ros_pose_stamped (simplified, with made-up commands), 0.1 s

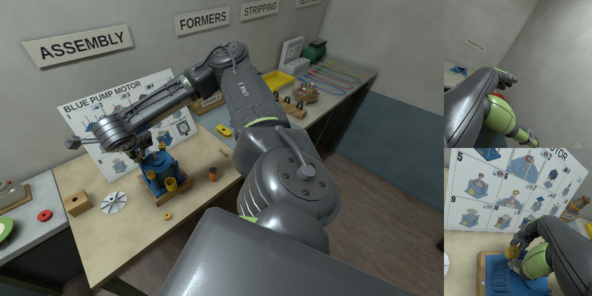R 474 -340 963, 2 -3 -100, 59 -81 4, 15, tips 14 32 124, 24 63 125, 6 59 124, -10 43 56, -22 42 51. L 432 335 1412, 95 -26 -16, -30 -91 -29, 96, tips 15 12 123, 21 -106 124, 4 -106 125, -13 -107 122, -28 -104 102. Base. Head -65 45. Camera 54 -74 1429, 30 -64 -71, -91 -43 0
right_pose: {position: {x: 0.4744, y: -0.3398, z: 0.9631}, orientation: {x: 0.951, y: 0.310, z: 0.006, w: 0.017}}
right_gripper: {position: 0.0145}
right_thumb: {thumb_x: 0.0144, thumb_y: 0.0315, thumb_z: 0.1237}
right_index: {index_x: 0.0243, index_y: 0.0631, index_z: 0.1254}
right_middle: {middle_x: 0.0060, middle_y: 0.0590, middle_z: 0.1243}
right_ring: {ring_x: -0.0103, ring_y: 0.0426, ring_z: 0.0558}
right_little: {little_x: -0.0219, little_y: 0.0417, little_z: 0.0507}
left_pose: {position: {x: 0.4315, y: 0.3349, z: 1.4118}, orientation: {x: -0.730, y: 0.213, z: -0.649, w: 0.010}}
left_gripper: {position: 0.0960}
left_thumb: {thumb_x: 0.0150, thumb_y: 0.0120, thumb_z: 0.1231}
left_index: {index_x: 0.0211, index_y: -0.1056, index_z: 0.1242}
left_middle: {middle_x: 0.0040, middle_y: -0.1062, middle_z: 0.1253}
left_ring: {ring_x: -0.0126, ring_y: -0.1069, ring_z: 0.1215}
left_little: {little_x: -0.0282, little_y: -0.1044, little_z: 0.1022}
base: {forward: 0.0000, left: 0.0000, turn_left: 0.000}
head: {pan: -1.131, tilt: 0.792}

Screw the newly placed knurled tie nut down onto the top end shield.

right_pose: {position: {x: 0.4772, y: -0.3365, z: 0.9635}, orientation: {x: 0.997, y: 0.075, z: -0.001, w: 0.035}}
right_gripper: {position: 0.0000}
right_thumb: {thumb_x: 0.0214, thumb_y: 0.0515, thumb_z: 0.1167}
right_index: {index_x: 0.0214, index_y: 0.0483, index_z: 0.1204}
right_middle: {middle_x: 0.0060, middle_y: 0.0550, middle_z: 0.1223}
right_ring: {ring_x: -0.0106, ring_y: 0.0429, ring_z: 0.0556}
right_little: {little_x: -0.0215, little_y: 0.0417, little_z: 0.0506}
left_pose: {position: {x: 0.4326, y: 0.3361, z: 1.4113}, orientation: {x: -0.730, y: 0.214, z: -0.649, w: 0.009}}
